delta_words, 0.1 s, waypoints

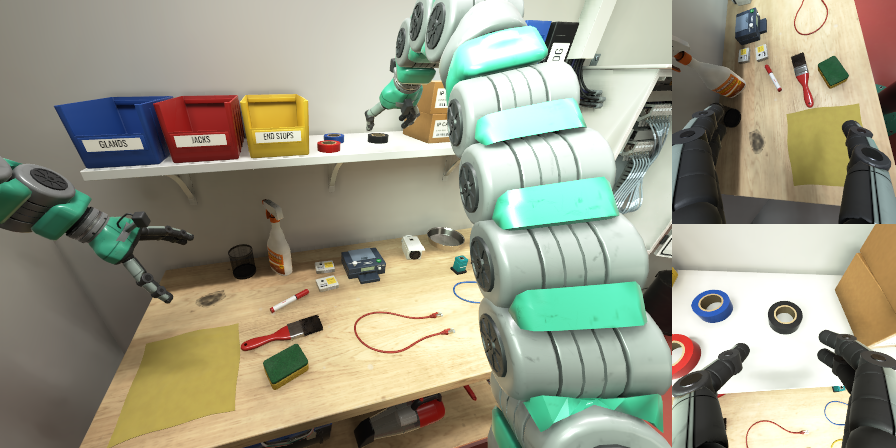R 135 112 737, -8 66 75, 97 -12 21, 77, tips 0 -48 146, 12 46 147, -12 46 147. L -344 355 450, 52 79 33, 14 30 -94, 126, tips 0 75 145, 12 -74 147, -12 -74 147. Camera 637, 0 49 87, 100 0 0

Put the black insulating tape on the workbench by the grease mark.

R right 3 up 1 away 24 tipnear 1 ccw 3 tipleft 1 open 2t500499500i500501500m500501500 L right 0 tipaway 0
